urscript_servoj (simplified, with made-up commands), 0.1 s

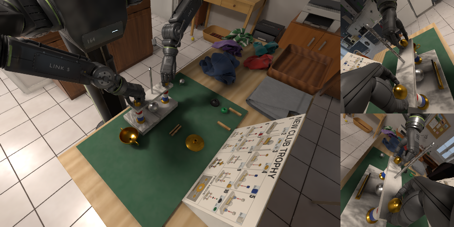R joints 121 39 -143 128 73 -15 25, 400 -83 174, -1 0 -100, 37 93 -1, 21, tips 13 16 104, 13 63 105, 6 36 62, -8 34 54, -18 33 48. L joints 107 50 -125 132 59 -34 39, 400 86 176, -1 0 -100, -55 84 1, 22, tips 12 -15 104, 13 -63 106, 5 -36 62, -8 -34 55, -18 -33 49. Torso joints 768. Base. Camera 777 -321 657, -39 47 -79, 74 67 3
right: servoj([2.1089, 0.6869, -2.4971, 2.2284, 1.2674, -0.2651, 0.4359])
right: rq_move(188)
right: set_thumb([0.013, 0.016, 0.104])
right: set_index([0.013, 0.063, 0.105])
right: set_middle([0.006, 0.036, 0.062])
right: set_ring([-0.008, 0.034, 0.054])
right: set_little([-0.018, 0.033, 0.048])
left: servoj([1.8604, 0.8711, -2.1817, 2.2986, 1.0304, -0.6013, 0.6836])
left: rq_move(185)
left: set_thumb([0.012, -0.015, 0.104])
left: set_index([0.013, -0.063, 0.106])
left: set_middle([0.005, -0.036, 0.062])
left: set_ring([-0.008, -0.034, 0.055])
left: set_little([-0.018, -0.033, 0.049])
set_torso([0.768])
set_base([0.000, 0.000, 0.0000])

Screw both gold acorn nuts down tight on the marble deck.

right: servoj([1.9647, 0.7726, -2.3165, 2.1210, 1.9061, -0.4200, -0.4660])
right: rq_move(186)
right: set_little([-0.018, 0.033, 0.049])
left: servoj([1.7525, 0.8716, -2.0652, 2.3674, 0.8010, -0.8476, 1.0826])
left: set_index([0.012, -0.063, 0.106])
set_base([0.000, 0.000, 0.0001])
